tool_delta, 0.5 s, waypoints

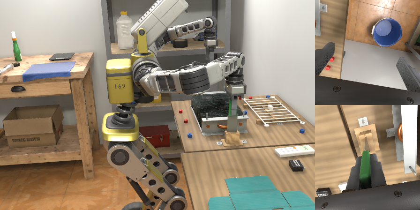R 275 518 1243, -1 100 0, -6 0 100, 11. L 271 456 1860, 0 100 0, -5 0 100, 110. Base. Camera 654, -2 36 93, 100 5 0

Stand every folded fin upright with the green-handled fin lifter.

R499500543500500500489 L500500500 B500500500
